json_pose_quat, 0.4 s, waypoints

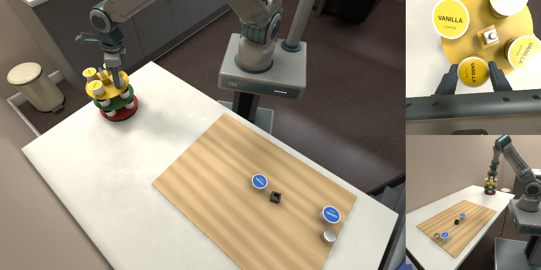R 349 -478 189, 10 -19 -98, -88 -48 0, 49. Base. Camera 862 5 743, -52 -16 -84, -26 97 -3
{"arm": {"position": [0.349, -0.478, 0.189], "rotation": [0.054, 0.854, -0.508, 0.093], "gripper": 0.049}, "base": [0.000, 0.000, 0.000]}

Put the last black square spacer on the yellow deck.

{"arm": {"position": [0.349, -0.478, 0.200], "gripper": 0.060}}
